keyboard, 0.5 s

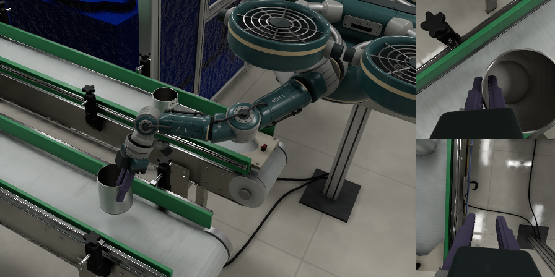R 156 778 1404, -12 99 7, 47 0 88, 29. L -163 871 794, -32 93 -20, -52 1 85, 7. Camera 1006, 5 64 77, 100 -8 0

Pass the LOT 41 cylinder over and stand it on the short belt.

L> d3 f52 w1 q3 x7
